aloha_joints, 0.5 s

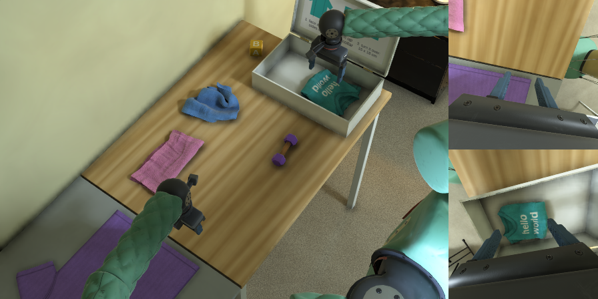R joints 57 72 -71 103 79 -79 -63, 699 -523 158, 0 3 -100, 100 7 0, 96. L joints 90 50 -114 116 83 -59 -20, 658 179 153, 0 -18 -98, -100 -7 2, 51. Torso joints 795. Base. Camera 0 697 1670, 40 -42 -81, -75 -66 -4
[1.575, 0.870, -1.990, 2.026, 1.454, -1.029, -0.345, 0.46, 0.999, 1.250, -1.236, 1.793, 1.370, -1.384, -1.108, 0.87, 0.795, 0.000, 0.000, 0.000]

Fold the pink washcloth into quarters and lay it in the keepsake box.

[1.576, 0.870, -1.990, 2.028, 1.454, -1.030, -0.344, 0.46, 0.937, 1.186, -1.270, 1.777, 1.351, -1.288, -1.066, 0.87, 0.794, 0.000, 0.000, 0.000]
